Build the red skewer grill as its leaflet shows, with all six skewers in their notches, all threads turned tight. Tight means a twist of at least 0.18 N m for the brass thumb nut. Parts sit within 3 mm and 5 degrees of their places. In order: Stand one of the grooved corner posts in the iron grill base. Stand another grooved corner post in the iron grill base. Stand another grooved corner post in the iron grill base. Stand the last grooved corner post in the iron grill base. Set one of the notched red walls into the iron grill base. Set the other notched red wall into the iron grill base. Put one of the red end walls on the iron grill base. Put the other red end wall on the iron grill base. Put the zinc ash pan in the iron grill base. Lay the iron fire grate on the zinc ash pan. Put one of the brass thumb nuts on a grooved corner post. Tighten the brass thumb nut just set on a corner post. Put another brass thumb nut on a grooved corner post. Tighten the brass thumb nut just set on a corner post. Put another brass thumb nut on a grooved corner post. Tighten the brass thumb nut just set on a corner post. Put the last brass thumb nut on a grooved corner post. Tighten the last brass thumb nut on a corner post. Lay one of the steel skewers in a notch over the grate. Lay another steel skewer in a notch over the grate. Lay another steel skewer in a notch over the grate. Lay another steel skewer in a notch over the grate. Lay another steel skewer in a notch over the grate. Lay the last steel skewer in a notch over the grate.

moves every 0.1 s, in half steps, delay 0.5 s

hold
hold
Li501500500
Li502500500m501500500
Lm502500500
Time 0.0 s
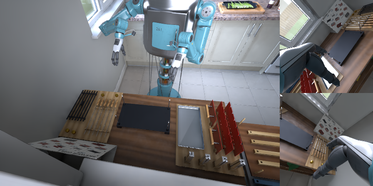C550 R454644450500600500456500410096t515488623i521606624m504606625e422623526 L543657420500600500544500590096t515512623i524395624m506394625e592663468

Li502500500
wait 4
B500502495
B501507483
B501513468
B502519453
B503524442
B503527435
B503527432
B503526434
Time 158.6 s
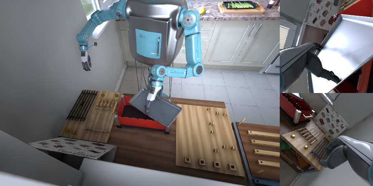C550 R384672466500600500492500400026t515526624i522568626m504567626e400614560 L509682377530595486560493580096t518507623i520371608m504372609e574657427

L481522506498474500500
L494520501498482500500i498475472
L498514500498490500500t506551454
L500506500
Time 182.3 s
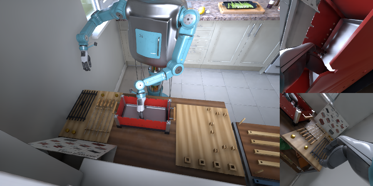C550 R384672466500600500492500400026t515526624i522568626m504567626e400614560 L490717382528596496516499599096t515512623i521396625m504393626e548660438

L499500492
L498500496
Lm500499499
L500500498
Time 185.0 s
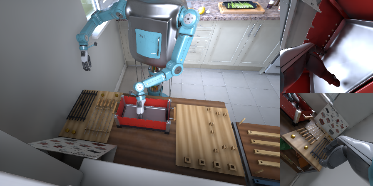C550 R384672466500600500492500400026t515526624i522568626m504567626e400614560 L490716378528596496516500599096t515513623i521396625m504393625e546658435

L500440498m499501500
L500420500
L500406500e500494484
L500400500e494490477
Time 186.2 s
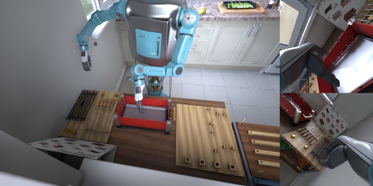C550 R384672466500600500492500400026t515526624i522568626m504567626e400614560 L490679379527596496517500599096t515513623i521396625m504394625e546657431

hold
hold
hold
hold
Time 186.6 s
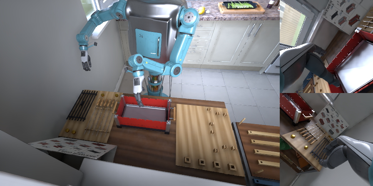C550 R384672466500600500492500400026t515526624i522568626m504567626e400614560 L490663379528596496516500599096t515513623i521396625m504394625e541652426

hold
R498500496500504500500 L512500497500504502500
R495502487500510500500 L531498495502510504500
R494502477500520500500 L555498492503516506500
R491502471498526502500 L574496488505522507500
R488504465498532502500 L590496485505530509500e601516493
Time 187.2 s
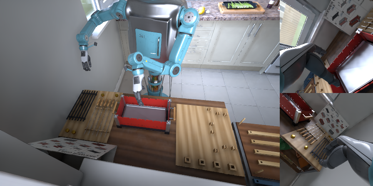C550 R384672466500600500492500400026t515526624i522568626m504567626e400614560 L490661379528596496516499599096t515513623i521396625m504394625e539652426

R486506462498536502500 L600494484507534511500e619508493
R486504458498536502500 L606494483507534511500e627500497
R488504459498536502500 L607494481507532511500e620494507
R486504458498536502500 L606494483507534511500
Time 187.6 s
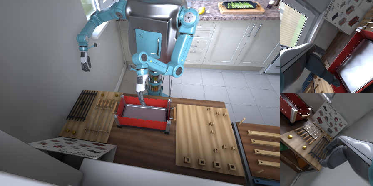C550 R383672464500600500484501401026t515526624i522568626m504567626e400615558 L496661378525597495523499597096t515513623i521396625m504394625e546654426

R486504458498538502500 L604494483507534511500
R486504460498538502500 L604494483507534511500
R486506460498536502500 L604494483507532511500
R486506458498536502500 L596496484507530511500e562478523
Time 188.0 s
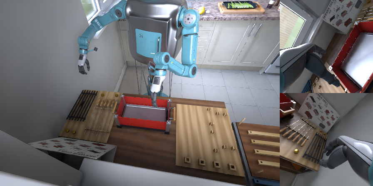C550 R380673456499600499461499408026t515526624i522568626m504567626e400624551 L516660374517598495545497589096t515513623i521396625m504394625e570656425

R486504458498536502500 L584496487507528509500e543482515
R486504458500536502500 L562496488505520507500
R486506458500536502500 L541498492502512504500
R486506458500538504500 L521498496502506502500
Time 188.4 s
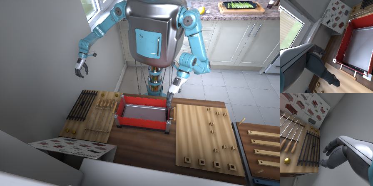C550 R377674448498600498440497420026t515526624i522568626m504567626e403635539 L535659371509599496564498577096t515513623i521396625m504394625e592653429

R486504458500538504500
R488504459500536502500 L500500500500500498500
R488506459500536502500
R486506458500536504500
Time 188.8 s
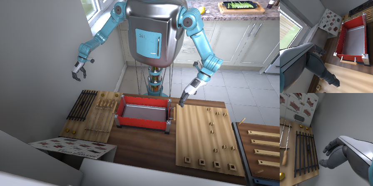C550 R374675438497600497419496442026t515526624i522568626m504567626e406642525 L555658367501600499580500560096t515513623i521396625m504394625e603649432

R486504458500536504500
R486504458500536502500
R486504458500536502500
R488504463500534504500
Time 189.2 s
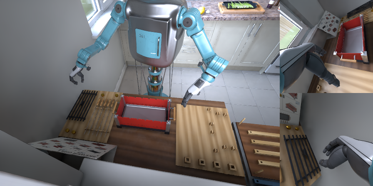C550 R371676430495600498406495466026t515526624i522568626m504567626e410645510 L558658367500600500581500558096t515513623i521396625m504394625e604648432

R491504467500530504500
R493502475500522502500
R496502483498514502500
hold
